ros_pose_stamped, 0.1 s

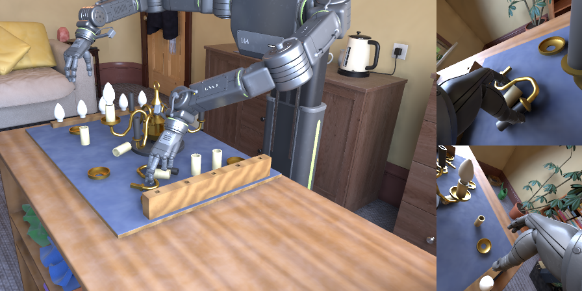R 543 -397 198, 0 1 -100, 91 41 0, 73, tips 12 -3 105, 20 82 106, 5 82 105, -8 34 56, -18 32 50. L 555 45 31, 2 -15 -99, -90 -43 5, 70, tips 13 0 105, 20 -82 106, 6 -84 105, -8 -34 50, -18 -34 45. Base. Camera 1094 820 521, -64 -65 -40, -73 69 4
right_pose: {position: {x: 0.5430, y: -0.3965, z: 0.1984}, orientation: {x: -0.543, y: -0.840, z: -0.002, w: 0.002}}
right_gripper: {position: 0.0728}
right_thumb: {thumb_x: 0.0125, thumb_y: -0.0034, thumb_z: 0.1046}
right_index: {index_x: 0.0199, index_y: 0.0822, index_z: 0.1057}
right_middle: {middle_x: 0.0054, middle_y: 0.0817, middle_z: 0.1055}
right_ring: {ring_x: -0.0081, ring_y: 0.0340, ring_z: 0.0559}
right_little: {little_x: -0.0175, little_y: 0.0323, little_z: 0.0503}
left_pose: {position: {x: 0.5553, y: 0.0452, z: 0.0306}, orientation: {x: 0.844, y: -0.530, z: 0.049, w: 0.059}}
left_gripper: {position: 0.0699}
left_thumb: {thumb_x: 0.0127, thumb_y: -0.0005, thumb_z: 0.1047}
left_index: {index_x: 0.0198, index_y: -0.0823, index_z: 0.1065}
left_middle: {middle_x: 0.0056, middle_y: -0.0837, middle_z: 0.1055}
left_ring: {ring_x: -0.0079, ring_y: -0.0338, ring_z: 0.0498}
left_little: {little_x: -0.0176, little_y: -0.0339, little_z: 0.0446}
base: {forward: 0.0000, left: 0.0000, turn_left: 0.000}

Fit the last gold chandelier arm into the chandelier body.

right_pose: {position: {x: 0.5430, y: -0.3966, z: 0.1986}, orientation: {x: -0.543, y: -0.840, z: -0.002, w: 0.002}}
right_gripper: {position: 0.0730}
right_thumb: {thumb_x: 0.0126, thumb_y: -0.0040, thumb_z: 0.1045}
right_middle: {middle_x: 0.0054, middle_y: 0.0826, middle_z: 0.1052}
right_little: {little_x: -0.0173, little_y: 0.0323, little_z: 0.0505}
left_pose: {position: {x: 0.5555, y: 0.0454, z: 0.0506}, orientation: {x: 0.844, y: -0.530, z: 0.050, w: 0.059}}
left_gripper: {position: 0.0554}
left_thumb: {thumb_x: 0.0136, thumb_y: -0.0239, thumb_z: 0.1038}
left_index: {index_x: 0.0195, index_y: -0.0722, index_z: 0.1082}
left_middle: {middle_x: 0.0047, middle_y: -0.0714, middle_z: 0.1053}
left_ring: {ring_x: -0.0079, ring_y: -0.0338, ring_z: 0.0486}
left_little: {little_x: -0.0176, little_y: -0.0339, little_z: 0.0432}
base: {forward: 0.0002, left: 0.0001, turn_left: 0.000}
